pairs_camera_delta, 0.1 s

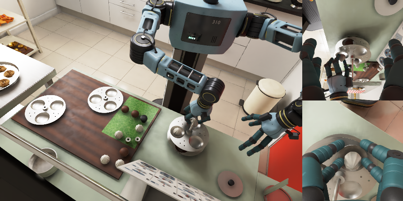R 189 77 852, -10 50 86, 99 1 11, 23, tips 18 -20 130, 19 19 130, -19 23 131, -19 -23 131. L 352 126 707, -43 47 77, -37 69 -63, 112, tips 19 66 131, 19 -66 131, -19 -66 131, -19 66 131. Base. Camera 776, 9 -65 -76

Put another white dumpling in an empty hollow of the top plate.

R: position x=+0 y=+2 z=+1 grip=-1 thumb thumb_x=+0 thumb_y=+0 thumb_z=+0 index index_x=+0 index_y=+0 index_z=+0 middle middle_x=+0 middle_y=-3 middle_z=-1 ring ring_x=+0 ring_y=+3 ring_z=-1 | L: position x=+0 y=+0 z=+0 rotation rx=+0.0 ry=+0.1 rz=-0.1 | base forward=+0 left=+0 turn_left=+0.0
